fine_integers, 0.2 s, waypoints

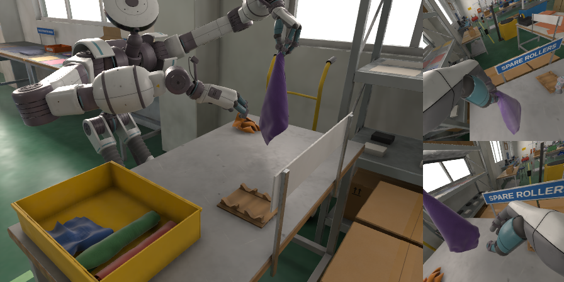R 800 -83 1103, -4 76 -65, 100 6 1, 28, tips 22 33 153, 30 82 154, 6 82 155. L 834 178 1280, 0 -20 -98, -100 -1 1, 0, tips 20 -50 153, 29 -65 156, 6 -57 152. Base. Camera 1386 -961 1465, -56 71 -42, 78 62 1
80049,-8327,110310,-16466,-17680,-7683,2823,2167,3338,15337,3012,8177,15439,606,8224,15469,83409,17789,128030,21196,-21051,2088,0,1989,-4990,15330,2882,-6496,15555,615,-5661,15205,0,0,0

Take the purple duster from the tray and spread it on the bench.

80010,-7804,108785,-17038,-16478,-8493,2825,2163,3345,15337,3015,8172,15441,607,8282,15457,83630,17919,128188,21302,-21155,1887,0,2482,-8000,14030,2829,-4136,14575,675,-5130,14894,7,-5,0
